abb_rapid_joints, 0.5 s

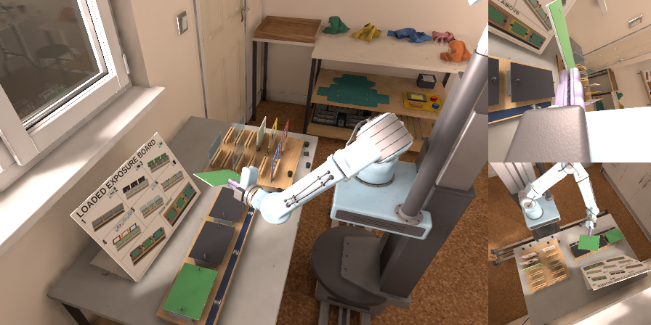R joints -85 54 -41 103 -83 61 58, 504 342 959, 85 -49 -20, -4 -43 90, 2. Torso joints 490. Base. Camera 238 1016 1665, 24 -72 -65, -95 -31 -1
MoveAbsJ [-84.6,54.1,-40.9,102.9,-83.0,61.2,57.9], vmax, fine, tool0;
g_MoveTo 1.7;
Set_torso [489.8];
Set_base [0.0,0.0,0.0];

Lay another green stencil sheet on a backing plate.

MoveAbsJ [-89.9,69.1,-41.6,102.6,-108.1,49.9,71.7], vmax, fine, tool0;
g_MoveTo 0.0;
Set_base [0.0,0.2,0.0];
